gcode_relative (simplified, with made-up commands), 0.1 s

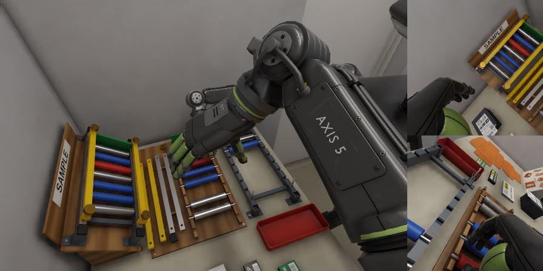R 457 -280 76, -1 2 -100, -27 96 2, 29, tips 15 25 124, 24 68 125, 6 69 125, -10 40 66, -22 39 59. L 456 89 459, 0 0 -100, -100 0 0, 96, tips 15 12 123, 21 -106 124, 4 -106 125, -13 -107 122, -28 -104 102. Base. Camera 456 355 782, 2 -72 -70, -100 3 -6

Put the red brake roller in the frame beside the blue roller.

T1 G91 G1 X16.7 Y5.7 Z-2.6 A1.2 B-0.2 C0.0 S29.2
